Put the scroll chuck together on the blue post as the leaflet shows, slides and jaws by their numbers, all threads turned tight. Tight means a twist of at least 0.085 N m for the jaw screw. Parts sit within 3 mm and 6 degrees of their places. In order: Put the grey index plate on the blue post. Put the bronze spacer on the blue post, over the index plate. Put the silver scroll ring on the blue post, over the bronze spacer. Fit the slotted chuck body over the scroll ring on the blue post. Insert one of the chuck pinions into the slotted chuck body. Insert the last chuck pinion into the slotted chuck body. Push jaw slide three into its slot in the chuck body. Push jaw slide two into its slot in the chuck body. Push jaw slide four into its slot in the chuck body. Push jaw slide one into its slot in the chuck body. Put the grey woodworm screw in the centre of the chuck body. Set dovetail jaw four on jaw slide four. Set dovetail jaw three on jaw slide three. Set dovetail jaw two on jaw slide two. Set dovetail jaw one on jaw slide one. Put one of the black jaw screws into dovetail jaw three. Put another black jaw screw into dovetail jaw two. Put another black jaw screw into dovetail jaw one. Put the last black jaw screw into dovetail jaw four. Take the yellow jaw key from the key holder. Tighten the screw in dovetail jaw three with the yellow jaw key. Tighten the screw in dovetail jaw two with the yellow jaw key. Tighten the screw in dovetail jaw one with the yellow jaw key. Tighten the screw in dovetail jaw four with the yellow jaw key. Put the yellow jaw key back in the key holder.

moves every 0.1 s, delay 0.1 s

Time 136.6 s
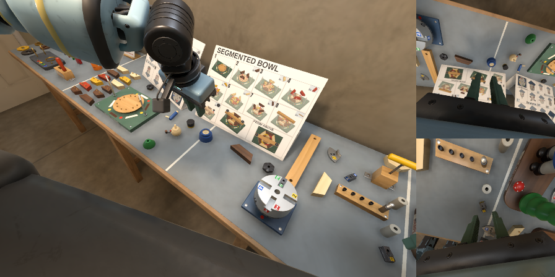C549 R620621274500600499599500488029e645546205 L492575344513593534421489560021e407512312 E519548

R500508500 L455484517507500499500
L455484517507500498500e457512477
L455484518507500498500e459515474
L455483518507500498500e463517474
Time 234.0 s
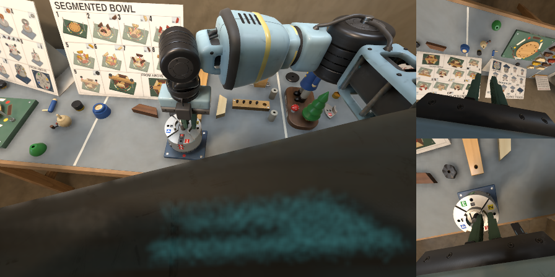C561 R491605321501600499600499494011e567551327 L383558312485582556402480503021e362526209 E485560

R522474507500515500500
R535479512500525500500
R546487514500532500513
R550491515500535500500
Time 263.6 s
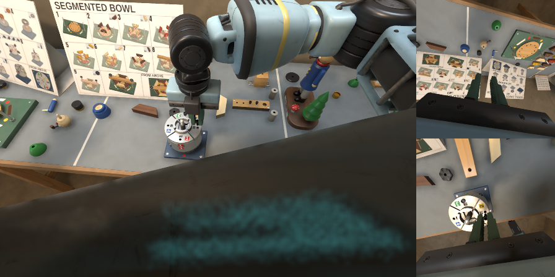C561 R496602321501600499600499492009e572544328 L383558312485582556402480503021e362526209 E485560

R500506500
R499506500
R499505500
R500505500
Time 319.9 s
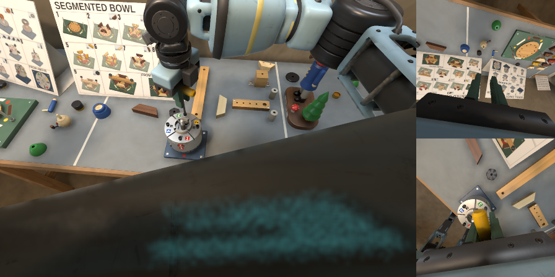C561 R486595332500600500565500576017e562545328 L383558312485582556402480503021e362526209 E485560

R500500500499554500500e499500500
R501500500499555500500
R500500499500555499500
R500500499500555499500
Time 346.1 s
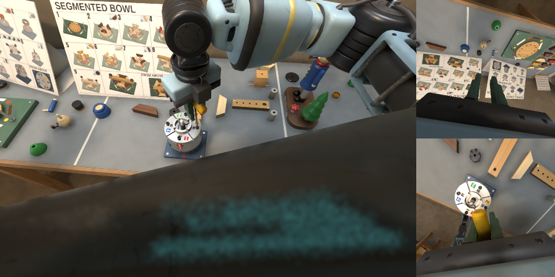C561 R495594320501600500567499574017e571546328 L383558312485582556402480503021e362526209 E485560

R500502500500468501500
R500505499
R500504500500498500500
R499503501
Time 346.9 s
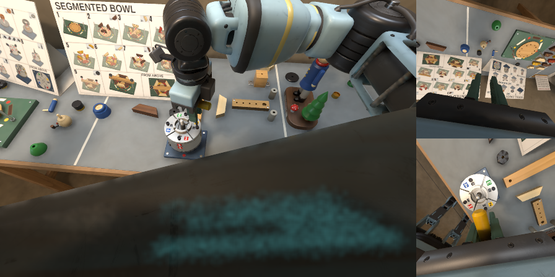C561 R495595321501600500533500594017e571547328 L383558312485582556402480503021e362526210 E485560

R500501501500546500500
R500500501500554500500e501500500
R500500501500555500500
R500500500501555500500
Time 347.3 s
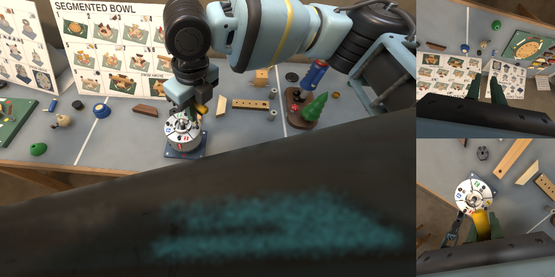C561 R495595321501600499583500556017e571547328 L383558312485582556402480503021e362526210 E485560

R500500500501555500500
R500500500501555500500
R500500500500555500500e500500500
R500500500500554500500
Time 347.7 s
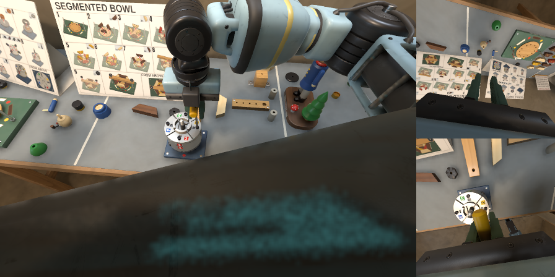C561 R495595321501600500597499477017e571549328 L383558312485582556402480503021e362526210 E485560

R500500500500554500500
R500500500500555500500
R499500499501555500500
R499500499501555500500e500500500
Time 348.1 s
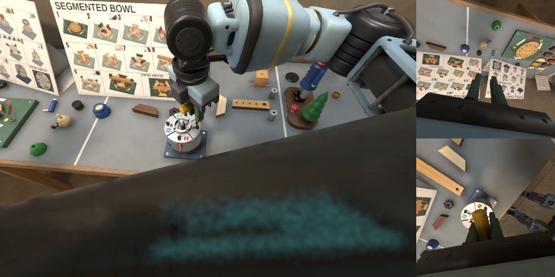C561 R495595321501600499550499413017e571550328 L383558312485582556402480503021e362526210 E485560

R499500500500555500500
R499500500500555500500
R499500500500554500500
R500500500500554501500e501501500
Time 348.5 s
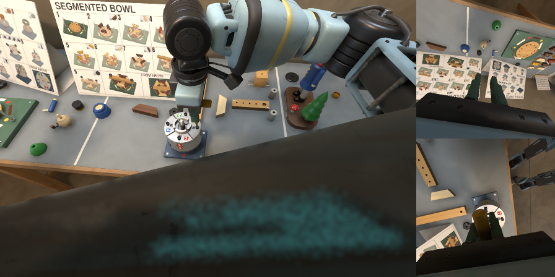C561 R495595320502600500470500404017e570551327 L383558312485581556402480503021e362526210 E485560

R500500500501555501500
R499500500501555500500
R499500500500555500500
R499500500500555500500
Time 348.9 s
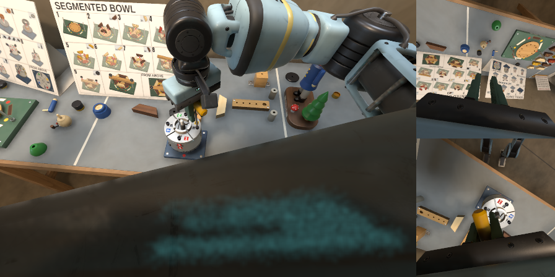C561 R495595320501600500410501456017e570552327 L383558312485582556402480503021e362526209 E485560

R499500501500555500500e500501500
R499500500501555500500
R499500500501555500500
R500500500501554501500
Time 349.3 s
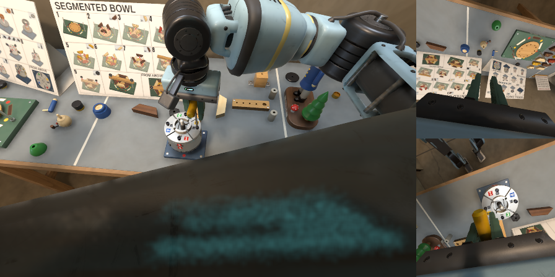C561 R495595320502600500411502546017e570553327 L383558312485582556402480503021e362526209 E485560

R500500501500551501500
R500497500500532500500
R500494500500508500500
R500494499501479500500
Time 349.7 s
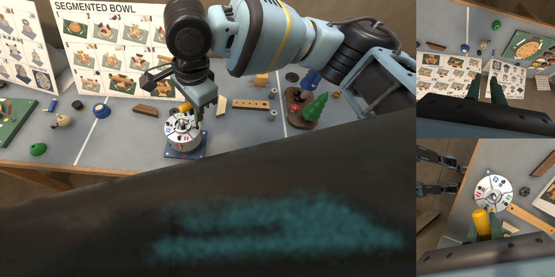C561 R495594320501600499441501581017e570554327 L383558312485582556402480503021e362526209 E485560

R501498500500457500500e501493501
R501500500500447500500
R500500500499445500500
R500501500499445500500
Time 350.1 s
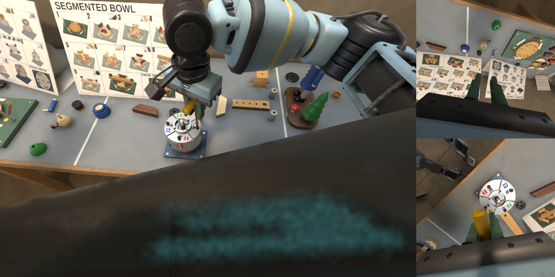C561 R495593320501600500405501532017e570552327 L383558312485582556402480503021e362526209 E485560

R500500500500446500500
R500500500500446500500e501495500
R500500500500445500500
R501499500500445500500
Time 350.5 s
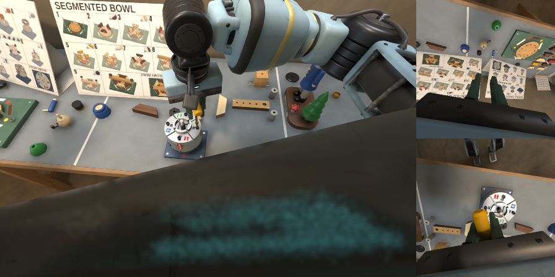C561 R495594320501600500412501453017e570550327 L383558312485581556402480503021e362526209 E485560

R501500500499445500500
R500500501499445500500
R500500500500446500500e501496501
R500500500500446500500
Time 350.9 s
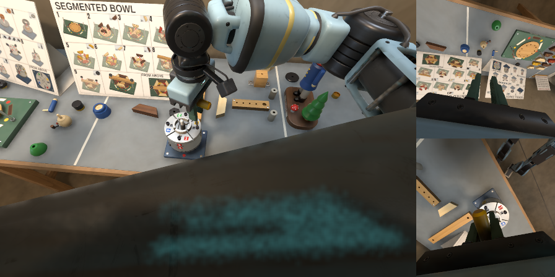C561 R495594321501600499475499403017e570550328 L383558312485582556402480503021e362526210 E485560

R500500500500445500500
R500499500500445501500
R500500500500445501500
R500500500500445500500e501495500
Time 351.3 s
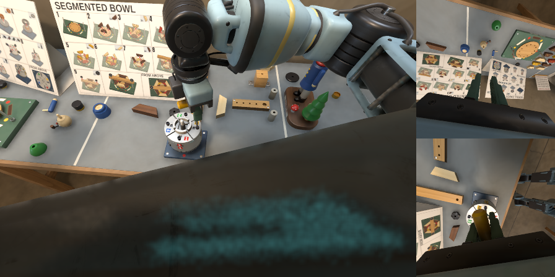C561 R495594320500600500562500421017e571549327 L383558312485581556402480503021e362526209 E485560

R500500501500445500500
R500499501500445500500
R500501501499446500500
R500500500500446500500
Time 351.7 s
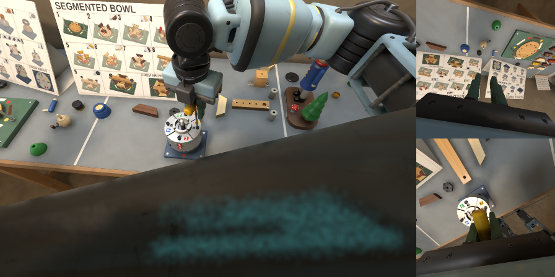C561 R495594321501600500598499482017e571548328 L383558312485582556402480503021e362526210 E485560

R499500499500445500500
R499500499500445500500e500496501
R500500500500445500500
R501499500500445501500
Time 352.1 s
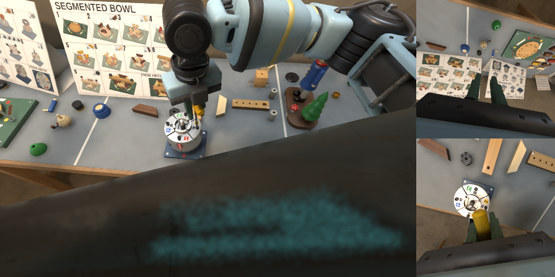C561 R495594320501600500574499567017e571547328 L383558312485582556402480503021e362526209 E485560

R500499501499449501500
R499502501499468500500
R499505500
R500505500500498500500
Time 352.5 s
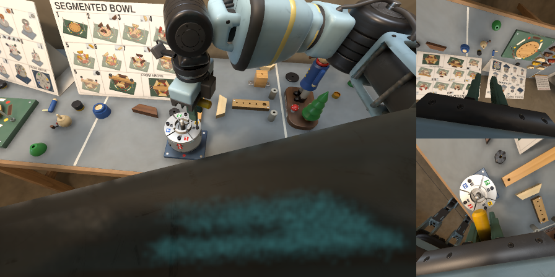C561 R495594321501600499534501594017e571548328 L383558312485581556402480503021e362526209 E485560

R500503500
hold
hold
R500501500501523500500
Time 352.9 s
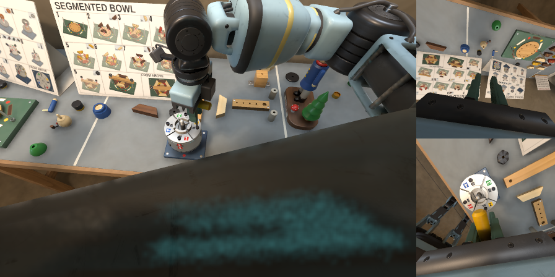C561 R495595320501600499533501594017e571548328 L383558312485582556402480503021e362526209 E485560

R500501500501546500500e500499500
R500501500500554500500
R500500500500555500500
R500500500500555500500
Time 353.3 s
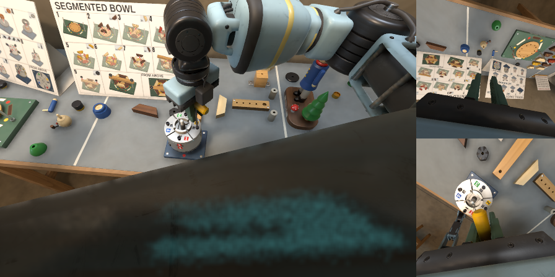C561 R495595320501600499583500556017e571549328 L383558312485582556402480503021e362526209 E485560

R500500500500555500500
R500500500500555500500e499500500
R500500500500555500500
R500500500500555500500
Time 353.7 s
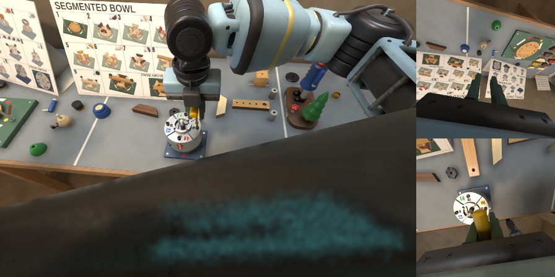C561 R495595320501600499597499477017e571549327 L383558312485582556402480503021e362526209 E485560

R500500500500554500500
R500500500500554500500
R500500500500555500500e499500500
R499500500500555499500
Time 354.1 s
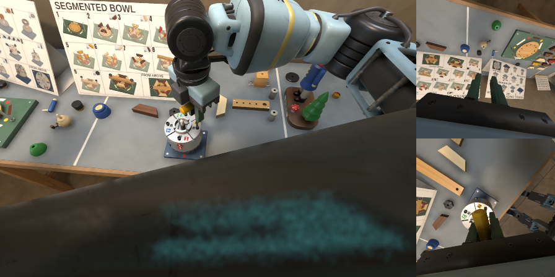C561 R495595320500600499550499413017e571551327 L383558312485582556402480503021e362526209 E485560

R499500500500555499500
R499500500501555500500
R499500500501555500500
R499500500501555500500
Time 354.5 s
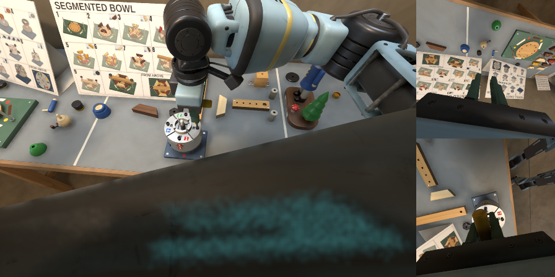C561 R495595320501600499461500408017e570552327 L383558312485581556402480503021e362526209 E485560

R500500500500555501500e501501499
R500500500501555501500
R499500500501555500500
R499500500500554500500e500493501
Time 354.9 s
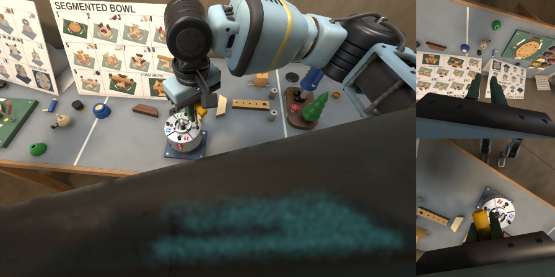C561 R495595320501600500410501457017e570553327 L383558312485581556402480503021e362526209 E485560

R499500500500554500500e502488501
R499500501500555500500
R499500500501555500500
R500500500501555500500
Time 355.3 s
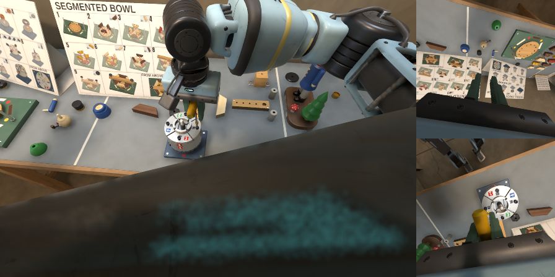C560 R495596321501600499407502536017e570551328 L383558312485581556402480503021e362526210 E485560

R499500500501552500500e501501500
R500500500500491500500
hold
hold
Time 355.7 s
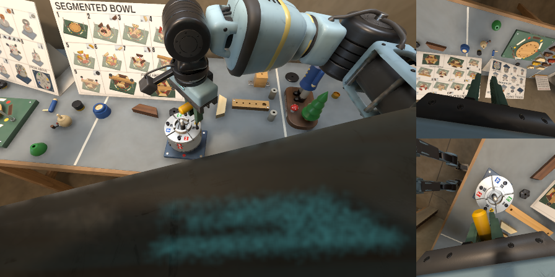C561 R495596320501600500421501561017e570551327 L383558312485581556402480503021e362526210 E485560

hold
hold
R500500500500507500500
R500500500500514500500
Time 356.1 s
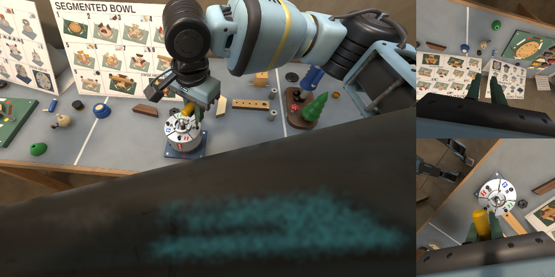C561 R495596320501600500418501557017e570551327 L383558312485582556402480503021e362526210 E485560

R500500500500516500500
R500500500500516500500
R500500500500517500500
R500500500500517500500
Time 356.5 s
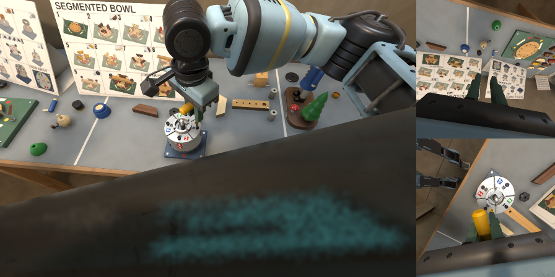C561 R495596320501600500434501575017e570552327 L383558312485582556402480503021e362526210 E485560

R500500500500516500500
R500500500500497500500
hold
hold
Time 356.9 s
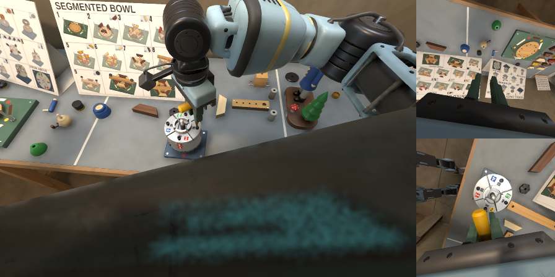C561 R495596320501600500439501580017e570552327 L383558312485582556402480503021e362526210 E485560

hold
hold
R500495500500495500500
R500490500500489500500
R499488499500481500500
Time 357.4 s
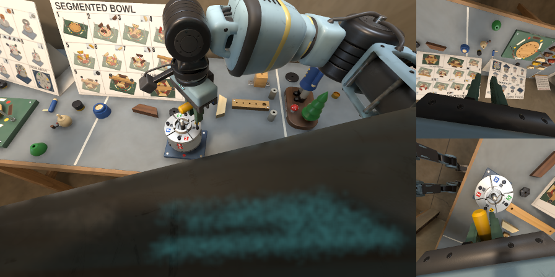C561 R495594320501600500435501576017e570551327 L383558312485582556402480503021e362526210 E485560

R498489499500473500500e498483502
R497493498500462500500e499480502
R497497498500454500500e498488501
R496500497500451500500
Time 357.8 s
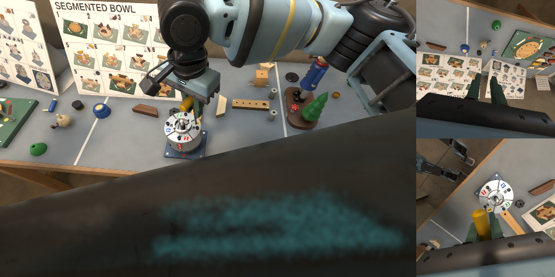C561 R494590320501600500408501538017e569545328 L383558312485582556402480503021e362526210 E485560

R496500497500450500500
R496500497500450500500
R496500497500450500500
R497500497500450500500e497497500
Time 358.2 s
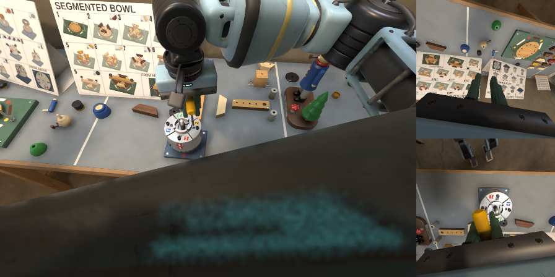C561 R492590318501600501406501465017e567546328 L383558312485582556402480503021e362526210 E485560

R497500497500450500500
R496500497500449500500
R495500497500449500500
R495500498500450500500
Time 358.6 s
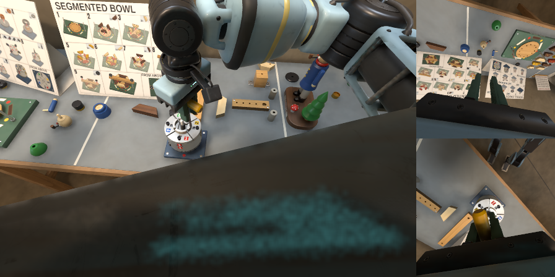C561 R490591317500600501465501406017e566545328 L383558312485582556402480503021e362526210 E485560

R496500498500450500500e497497500
R497500497500450500500e498496500
R496499497500450500500
R496500497500450500500
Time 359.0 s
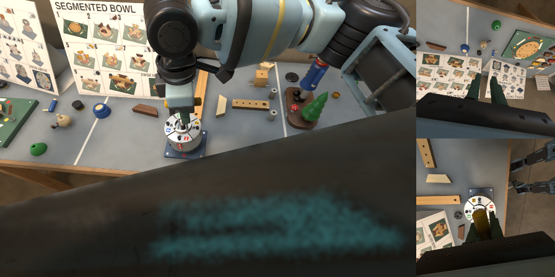C561 R489591316500600500529500404017e564545328 L383558312485581556402480503021e362526210 E485560

R496500497500450500500
R496500497500449500500
R496500497500449500500e497497500
R497500497500450500500
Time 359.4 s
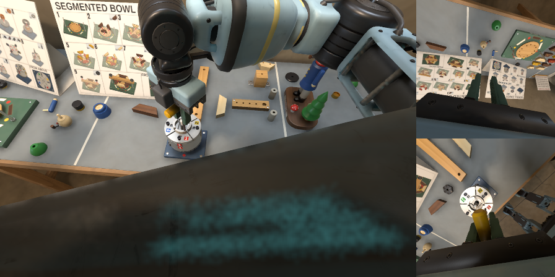C561 R487591315500600499587500451017e562545328 L383558312485582556402480503021e362526210 E485560

R497499498500450501500
R496500497500450500500
R496500496501450500500
R496500496501449500500
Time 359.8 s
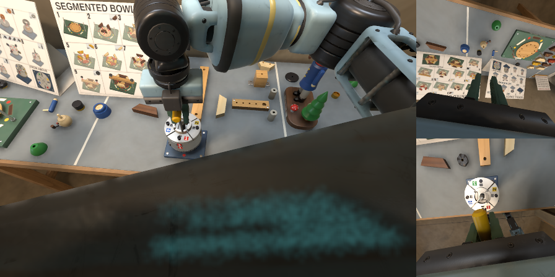C561 R486591314500600499597500523017e560545328 L383558312485582556402480503021e362526210 E485560

R497500497500450500500e497497500
R497500498500451500500
R497499498500453500500
R497500498500460500500
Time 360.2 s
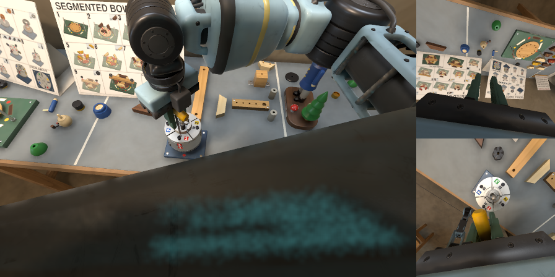C561 R484591312500600500556500583017e559544328 L383558312485582556402480503021e362526210 E485560

R497500498500468500500
R498500498500477500500
R499500499500485500500
R500500500500493500500
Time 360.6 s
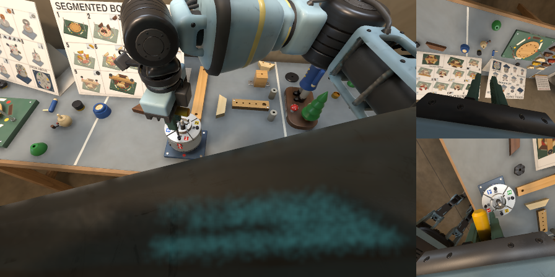C561 R483591311501600500516500599017e557545328 L383558312485582556402480503021e362526210 E485560

R500500500500498500500
hold
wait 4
R500504501
R500508502500501500500
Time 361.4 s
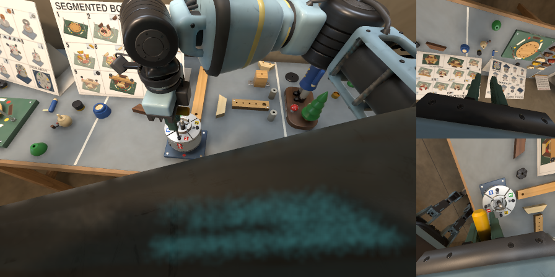C561 R483591311501600500512500599017e557545328 L383558312485582556402480503021e362526210 E485560

R500508501
R500506500500501500500
R500504500
R500504501
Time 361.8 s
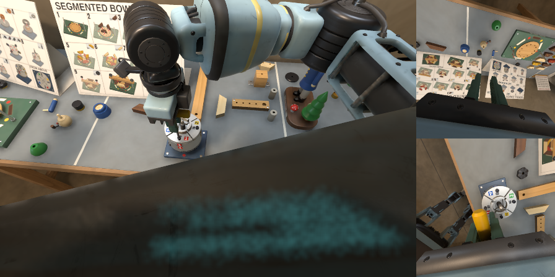C561 R483594312501600500513500599017e558547328 L383558312485582556402480503021e362526210 E485560

hold
hold
hold
R500500501500523500500e501498501
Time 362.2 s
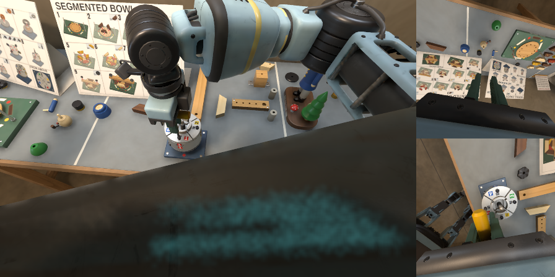C560 R483595312501600499513501599017e558547328 L383558312485581556402480503021e362526210 E485560

R500500501500546500500
R501500501501555500500
R500500501501556499500
R500500501500556499500
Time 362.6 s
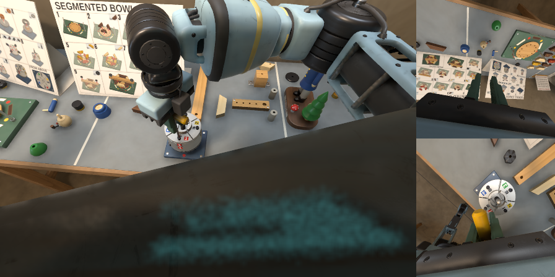C561 R483594312500600499570500571017e558547328 L383558312485582556402480503021e362526210 E485560

R501500500501556500500e500499500
R501500501501556500500
R501500500501556500500
R500500501500556499500
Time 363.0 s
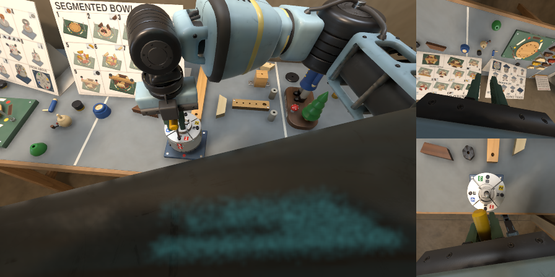C560 R484594312500600499600500495017e558548328 L383558312485582556402480503021e362526210 E485560

R500500501500555499500
R500500500501555499500e500499500
R501500500501556500500
R500500500501556500500
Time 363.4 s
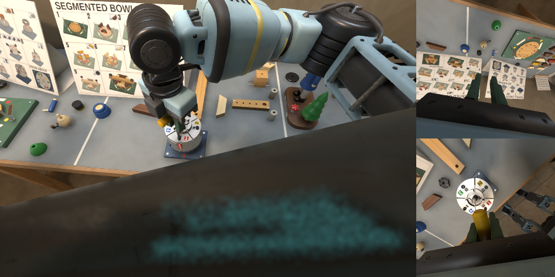C561 R484595312501600499564499423017e558548328 L383558312485581556402480503021e362526210 E485560

R500500500500556499500
R499500500500556499500
R500500500500556500500e500500500
R500500500501556500500
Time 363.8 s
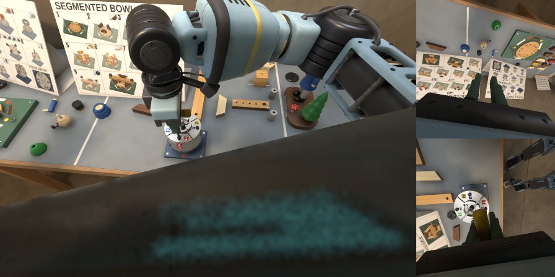C561 R484595312501600499475499403017e558550327 L383558312485582556402480503021e362526210 E485560

R500500500501556500500
R500500500501556500500
R500500501500556500500
R500500501500555500500
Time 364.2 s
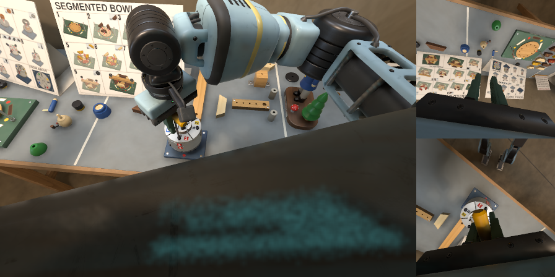C561 R484595311501600499417500445017e558551327 L383558312485582556402480503021e362526210 E485560

R499500501501555499500e499500500
R499500501501556499500
R499500501501556500500e500493501
R500500501501556500500e502488501
